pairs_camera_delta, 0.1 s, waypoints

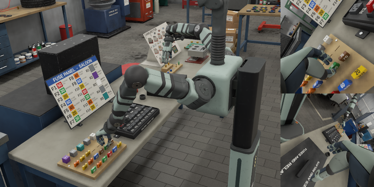R 191 -228 2062, 7 90 44, -39 43 -82, 81, tips 13 -10 103, 18 89 104, 3 90 105, -11 90 102. L -173 251 1527, 6 89 44, 86 17 -47, 20, tips 13 -23 104, 20 -56 106, 6 -55 105, -9 -34 55. Base. Camera 920, -6 -89 -44

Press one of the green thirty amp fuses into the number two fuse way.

R: position x=+1 y=+0 z=+0 rotation rx=+0.1 ry=+0.1 rz=+0.1 | L: position x=+0 y=+7 z=+4 rotation rx=+0.3 ry=-0.7 rz=+0.1 grip=+1 thumb thumb_x=-1 thumb_y=+1 thumb_z=+0 index index_x=+0 index_y=+0 index_z=+0 middle middle_x=+0 middle_y=+0 middle_z=+0 ring ring_x=+0 ring_y=+0 ring_z=+0 | base forward=+0 left=+0 turn_left=+0.0
